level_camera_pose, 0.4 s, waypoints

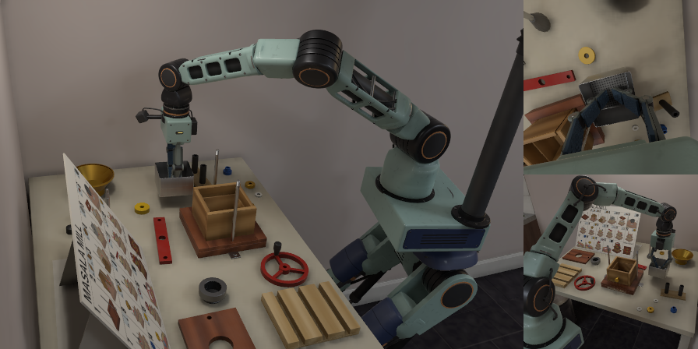R -150 711 1181, 0 100 -1, -31 1 95, 55. Camera 783, 6 50 87, 99 -11 0
R462678545500600499469501595055

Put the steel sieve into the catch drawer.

R465656534500600499468501595054
